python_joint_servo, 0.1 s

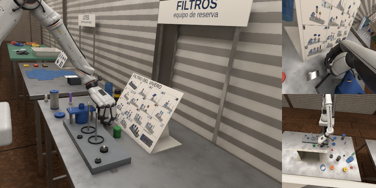R joints -15 31 114 -72 49 110, 613 24 24, -1 0 -100, 50 -87 -1, 15, tips 21 48 176, 34 85 178, 9 84 178, -13 57 87, -30 57 78. Torso joints 587. Base. Camera 196 -915 507, 53 79 -29, 84 -53 9
arm.servo_j([-0.265, 0.546, 1.981, -1.260, 0.855, 1.925])
arm.gripper.move(0.015)
arm.move_thumb(0.021, 0.048, 0.176)
arm.move_index(0.034, 0.085, 0.178)
arm.move_middle(0.009, 0.084, 0.178)
arm.move_ring(-0.013, 0.057, 0.087)
arm.move_little(-0.030, 0.057, 0.078)
torso.move(0.587)
base.move(0.000, 0.000, 0.000)

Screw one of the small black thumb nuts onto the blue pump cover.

arm.gripper.move(0.000)
arm.move_thumb(0.022, 0.059, 0.173)
arm.move_index(0.033, 0.078, 0.176)
arm.move_middle(0.009, 0.080, 0.176)
arm.move_ring(-0.014, 0.058, 0.083)
arm.move_little(-0.030, 0.058, 0.075)
